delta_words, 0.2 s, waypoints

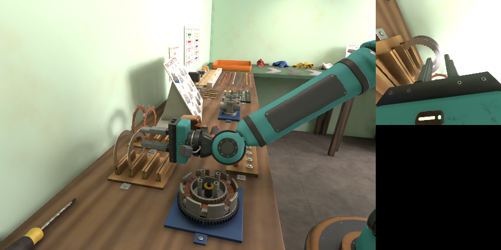R -112 268 542, -97 0 24, 0 -100 0, 30. Camera 371, 0 39 92, 100 -1 0

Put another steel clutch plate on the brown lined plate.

R left 7 down 1 away 1 tipleft 1
